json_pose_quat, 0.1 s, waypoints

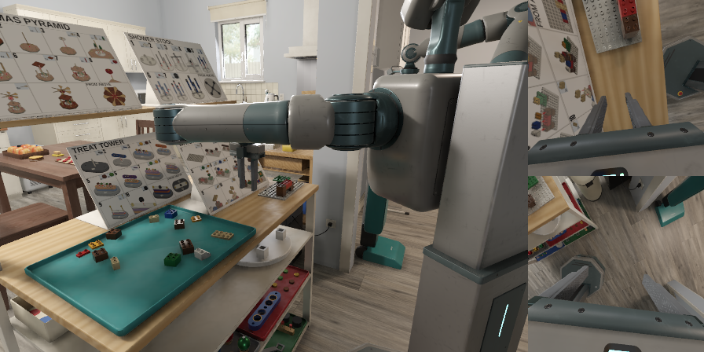R 460 -389 305, 0 0 -100, 0 -100 0, 128. L 566 275 85, 1 0 -100, -85 -52 0, 44. Base. Camera -431 671 458, 87 -40 -30, -42 -91 -1
{"right": {"position": [0.460, -0.389, 0.305], "rotation": [0.001, -1.000, 0.000, 0.001], "gripper": 0.128}, "left": {"position": [0.566, 0.275, 0.085], "rotation": [0.000, 0.873, -0.487, 0.004], "gripper": 0.044}, "base": [0.000, 0.000, 0.000]}

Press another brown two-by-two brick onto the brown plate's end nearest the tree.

{"right": {"rotation": [0.000, -1.000, 0.000, 0.001]}, "left": {"position": [0.531, 0.371, 0.086], "rotation": [0.000, 0.873, -0.488, 0.001]}}
